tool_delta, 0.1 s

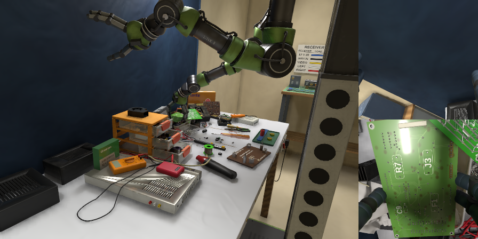R -3 394 1315, -12 98 13, 85 17 -50, 79, tips 0 -47 145, 12 49 147, -12 49 146. L -241 -20 763, -99 9 15, 15 83 53, 126, tips 0 75 145, 12 -74 147, -12 -74 147. Base. Camera 475, 1 30 95, 100 -3 0

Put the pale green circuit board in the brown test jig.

R497477486500501500484t500518498i500485499m500485499 L500500500 B500500500
